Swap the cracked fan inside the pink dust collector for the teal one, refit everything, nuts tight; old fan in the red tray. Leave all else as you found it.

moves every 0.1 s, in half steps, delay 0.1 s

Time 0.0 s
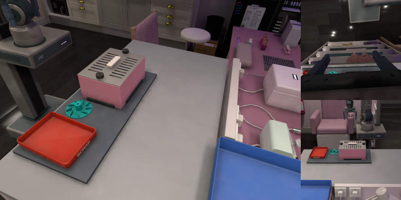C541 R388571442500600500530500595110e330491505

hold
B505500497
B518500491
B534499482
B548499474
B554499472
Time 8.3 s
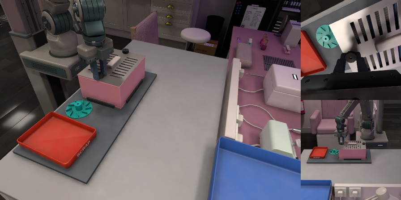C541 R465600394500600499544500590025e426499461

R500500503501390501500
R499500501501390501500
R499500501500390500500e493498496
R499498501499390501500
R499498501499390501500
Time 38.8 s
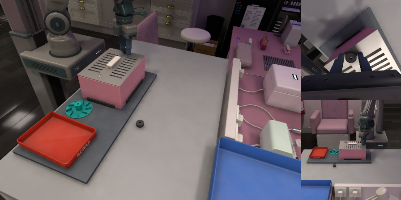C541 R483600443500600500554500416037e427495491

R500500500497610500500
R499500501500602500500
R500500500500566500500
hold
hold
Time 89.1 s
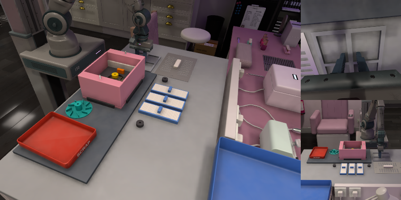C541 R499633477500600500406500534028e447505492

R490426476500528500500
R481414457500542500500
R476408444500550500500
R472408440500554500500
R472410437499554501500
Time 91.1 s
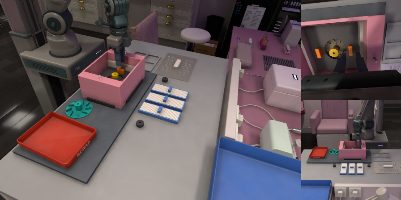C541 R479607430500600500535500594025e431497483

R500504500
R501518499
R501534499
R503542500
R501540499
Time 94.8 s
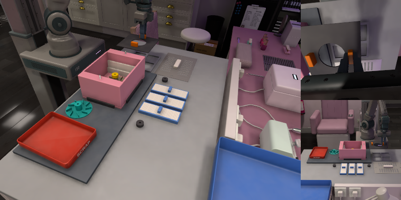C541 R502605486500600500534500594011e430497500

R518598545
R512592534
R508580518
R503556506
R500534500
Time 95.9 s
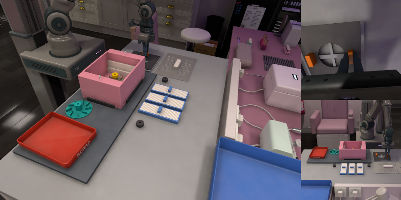C541 R505629494500600500534500594011e446506506

hold
hold
R501498499
hold
hold
hold
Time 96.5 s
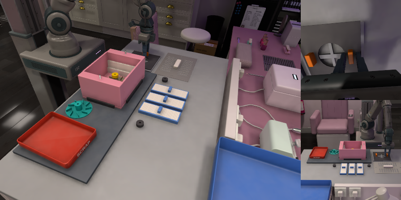C541 R505629494500600500534500594025e446506506

R500476500500500500513
R497454497500506500500
R491440480500536500500
R482440461500570500500
R474440437500588500500e457478493
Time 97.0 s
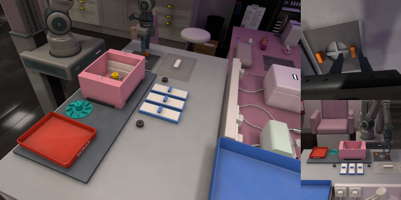C541 R504620491500600500549500587038e441503505

R467442419500592500500
R465444412501594501500
R464446410501594501500
R462444409499592501500
R462444409499592501500
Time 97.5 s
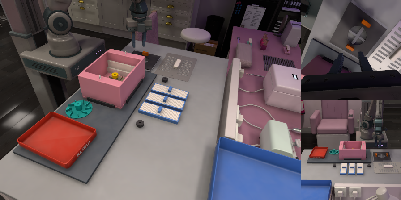C541 R495605470500600501598499522038e430497501

R462448409499594501500e478492485
R462456406499594501500e490496490
R462472403499592501500e508502494
R459490398499592501500e530510495
R458500396500594500500e545516496
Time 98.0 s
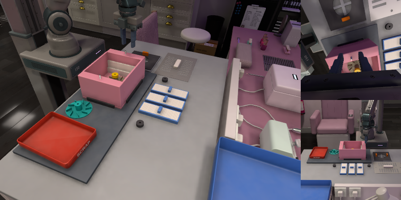C541 R485594445500600501581500442038e426495496

R458502399500594500500
R461502405499592501500
R468508417499592501500
R477528445499592501500
R488546472499592501500
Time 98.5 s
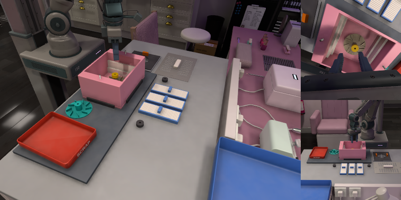C541 R476595421500600501510501401038e440501494

R496554490499592501500
R500548497497586500500
R500530500499556499500
R500510500
hold
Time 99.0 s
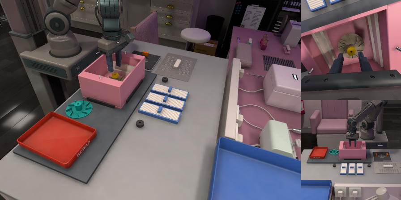C541 R475606419500600500446500416038e455511496

hold
R499516501
R497534500
R497540500
R500536500
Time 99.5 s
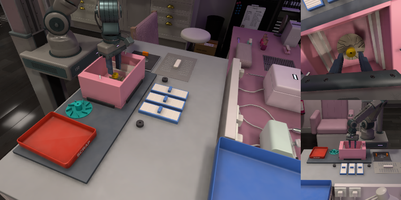C541 R474611419500600500447500415038e457512495

R500528500
R500522500
R499512499
hold
hold
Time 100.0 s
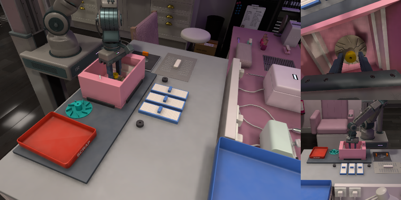C541 R474616419500600500447500415038e460514493

R500500500500500500462
hold
hold
hold
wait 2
R500500500500456500500
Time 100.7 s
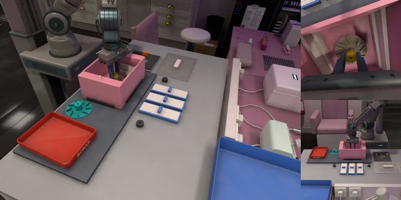C541 R474616419500600500447500415026e460514493

R499500499500412500500
R500500500500392500500
R500500500500390500500
R500500500500390500500e468478472
R500500500500390500500
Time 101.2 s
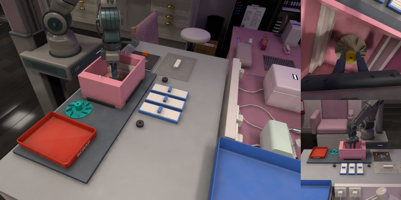C541 R474616419500600500523500403026e452508487

R500500500500390500500
R501500501501390499500
R501500501501390499500
R501500501500390500500
R501500501501390499500
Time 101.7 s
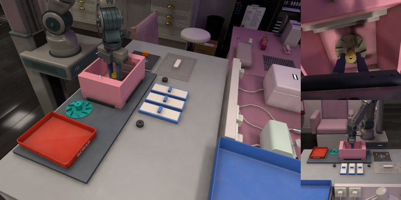C541 R474616418500600500594500465026e444503480

R501500501501390499500
R501500501501390499500
R501500501503390500500
R500500503503390500500
R500500503501390499500
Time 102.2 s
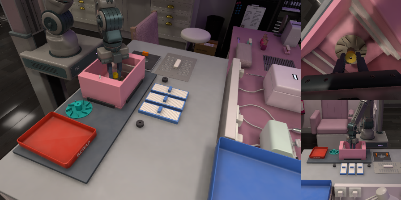C541 R474616418500600500580500560026e437500474

R500500503503390500500e487498488
R500500503503392500500
R500500503503390500500
R500500503503390500500
R500500503503390500500
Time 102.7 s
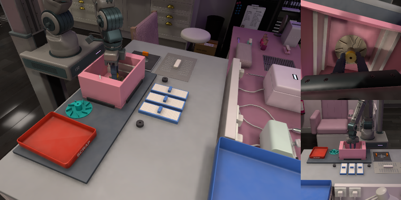C541 R475616419500600499484501599026e432499469

R500500503501390501500
R500500503501390501500
R499500501501392501500
R499500501501392501500
R499500501501390501500
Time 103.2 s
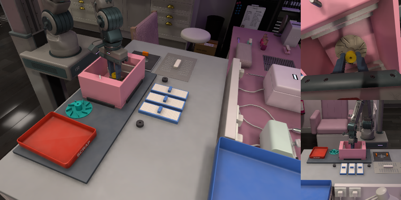C541 R474616419500600499414501550026e429499466

R499500501501390501500
R499500501501390501500
R499500501501390501500
R499500501501396501500
R500500500501434501500
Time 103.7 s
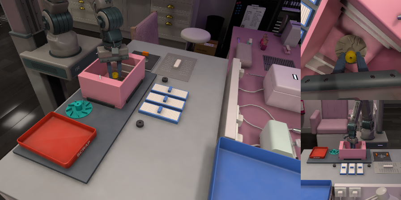C541 R474616419500600500410500456026e425499462

R500500500501474501500
hold
hold
R500500500501502501511
hold
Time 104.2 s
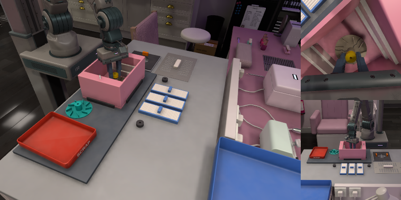C541 R474616419500600500421500438026e424499461

hold
hold
R500500500500506500500
R500500500500544500500
R500500500499584501500e516498515
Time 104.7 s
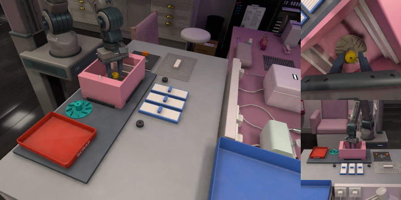C541 R474616419500600500418500443037e424499461

R500500500499606501500
R501500501500608500500
R500500500500610500500
R500500500500610500500
R500500500499610501500
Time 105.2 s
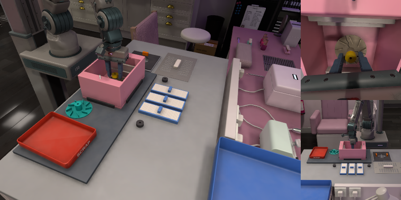C541 R474616419500600500405500533037e428499465

R500500500499610501500
R500500500500610500500
R500500500500610500500
R500500500501610501500
R500500500501610501500e520504519
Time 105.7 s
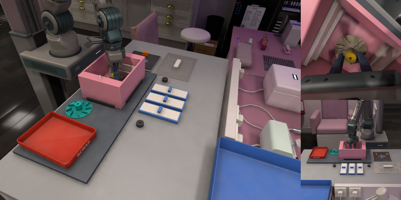C541 R474616419500600500485500599037e432499469

R500500500500610500500
R500500500499610501500
R500500500499610501500
R500500500500610500500
R499500501500610500500
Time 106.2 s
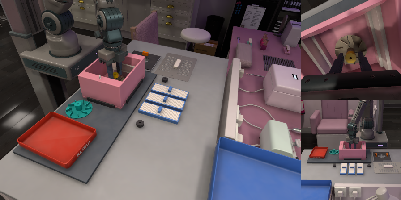C541 R475616419500600500568500574037e436500473

R500500500500610500500
R501500499500610500500
R500500500500608500500e526510525
R500500500500608500500
R500500500500610503500
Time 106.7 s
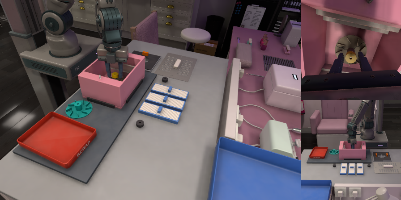C541 R474616419500600500599500484037e441502478

R500500500500610503500
R500500500500610500500
R500500500499610499500
R500500500500610500500
R500500500500610500500
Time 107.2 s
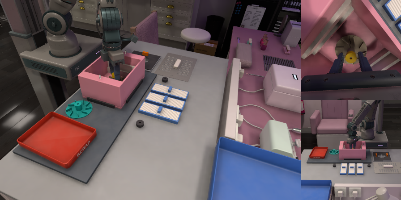C541 R474616419500600500541500409037e448505484

R500500500499610501500e542530534
R499500501499608501500
R500500500500602500500
R499500499500566500500
hold
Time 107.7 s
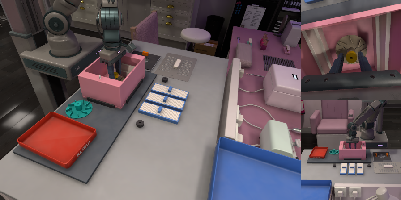C541 R474616419500600500450500413037e458512492

R500500500500504500500
R500500500500500500463
hold
hold
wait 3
R500500500500456500500
